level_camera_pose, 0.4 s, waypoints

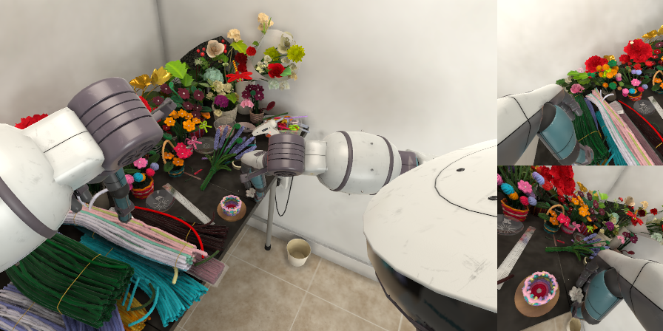R 26 728 679, 0 100 1, -37 -1 93, 33, tips 22 31 153, 30 85 154, 6 84 154. L -249 467 395, 0 100 0, 92 0 -39, 71, tips 21 -12 153, 30 -103 155, 5 -103 155. Camera 750, 1 68 73, 100 -1 0
R507682420500600501463499593033t500500500i500500500m500500500 L438617349500600500592500461071t500500500i500500500m500500500

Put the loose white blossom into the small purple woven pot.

R506681420499600500463500593015t500508499i500495499m500497499
